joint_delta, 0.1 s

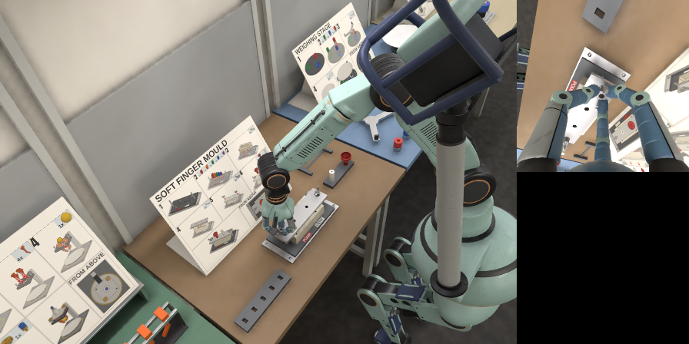R joints -44 21 104 -10 47 49, 332 330 96, 0 1 -100, 100 2 0, 12, tips 0 -14 147, 10 7 146, -13 7 147. Torso joints 161. Base. Camera -185 866 1146, 50 -47 -73, -77 -63 -12

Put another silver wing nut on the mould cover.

R501505502499493501489t499515493i489493494m516486489 B500500500
